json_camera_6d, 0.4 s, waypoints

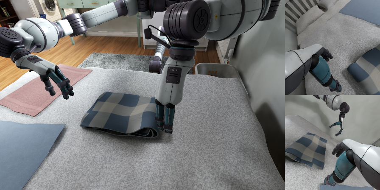R -333 -12 641, 26 84 47, 85 4 -53, 95, tips 21 0 153, 30 116 155, 5 115 155. L 82 42 501, 15 56 81, 28 -81 51, 105, tips 21 5 154, 30 -121 155, 5 -120 155. Camera 544, -5 -77 -63
{"right": {"position": [-0.333, -0.012, 0.641], "rotation": [0.466, -0.534, 0.705, 0.847, 0.037, -0.531], "gripper": 0.095, "thumb": [0.021, 0.000, 0.153], "index": [0.030, 0.116, 0.155], "middle": [0.005, 0.115, 0.155]}, "left": {"position": [0.082, 0.042, 0.501], "rotation": [-0.947, -0.156, 0.280, 0.284, -0.813, 0.508], "gripper": 0.105, "thumb": [0.021, 0.005, 0.154], "index": [0.030, -0.121, 0.155], "middle": [0.005, -0.120, 0.155]}}

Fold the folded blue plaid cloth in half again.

{"right": {"position": [-0.356, -0.019, 0.604], "rotation": [0.550, -0.477, 0.686, 0.822, 0.161, -0.547], "gripper": 0.119, "thumb": [0.021, -0.013, 0.152], "index": [0.030, 0.130, 0.154], "middle": [0.005, 0.130, 0.155]}, "left": {"position": [0.145, 0.040, 0.471], "rotation": [-0.946, -0.158, 0.283, 0.288, -0.811, 0.509], "gripper": 0.119, "thumb": [0.021, 0.014, 0.153], "index": [0.030, -0.130, 0.154], "middle": [0.006, -0.130, 0.155]}}
